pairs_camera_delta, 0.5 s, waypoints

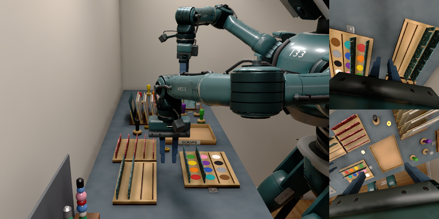R 70 -119 1067, -2 95 33, 16 -32 93, 110. L 11 137 835, -2 95 32, -100 -1 -3, 20. Base. Camera 466, 2 -95 -32

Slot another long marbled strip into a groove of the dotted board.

R: position x=+0 y=+0 z=+0 | L: position x=-101 y=+15 z=-38 rotation rx=-0.1 ry=-0.1 rz=+0.2 | base forward=+0 left=+0 turn_left=+0.0
